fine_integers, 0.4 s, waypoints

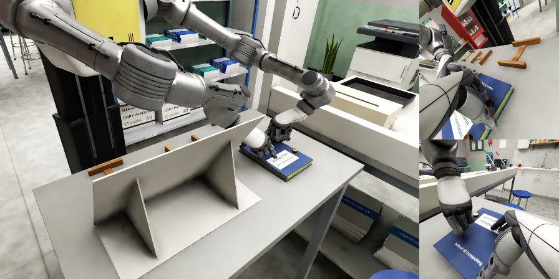R 564 208 38, -3 53 -85, 100 -2 -4, 70, tips 9 -7 133, 16 111 135, 7 47 81, -11 43 72. L 593 308 28, -2 -3 -100, 68 73 -3, 6, tips 17 -35 122, 19 -67 124, 7 -47 74, -11 -44 66. Base. Camera 832 -529 565, -45 70 -55, 82 57 4
56382,20753,3776,-19177,-18664,-5102,7031,918,-739,13307,1603,11101,13462,652,4723,8062,-1089,4336,7152,59331,30802,2827,-11454,-29173,533,576,1714,-3497,12183,1867,-6704,12379,715,-4684,7420,-1076,-4377,6610,0,0,0

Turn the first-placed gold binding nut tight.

56376,20686,2514,-19335,-18711,-5110,7078,939,-604,13365,1227,11725,13215,629,4693,8110,-1089,4337,7172,59519,31042,2745,-1666,-31298,567,1146,1612,-3087,12185,1810,-7028,12293,716,-4688,7442,-1077,-4378,6630,-5,-2,4
